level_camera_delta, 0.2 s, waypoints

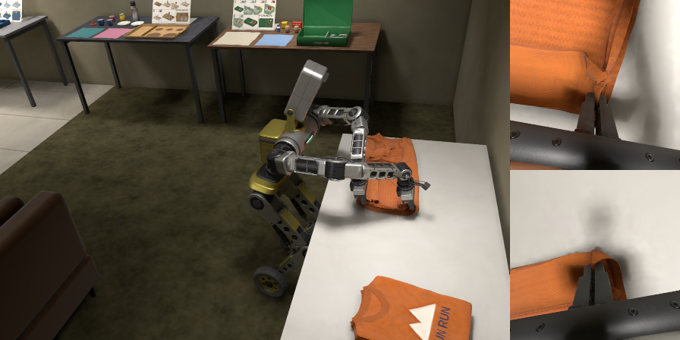R 582 1317 1530, 30 95 3, -30 13 -94, 3. L 383 1318 1587, 22 97 6, -30 12 -95, 4. Base. Camera 2133, -5 57 82, 100 9 0

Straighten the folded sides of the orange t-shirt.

R496510489503499500497 L496510490502500500496 B500500500
